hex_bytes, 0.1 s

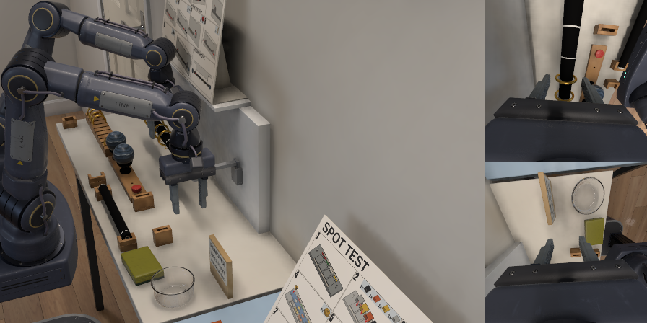R -128 774 1249, -1 100 0, -92 -1 -39, 50. L -224 792 1659, 0 100 0, -92 0 -39, 62. Base. Camera 954, -1 47 88, 100 2 0

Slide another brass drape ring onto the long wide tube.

8008008008008008008AC7D78507568008008006F3800800800
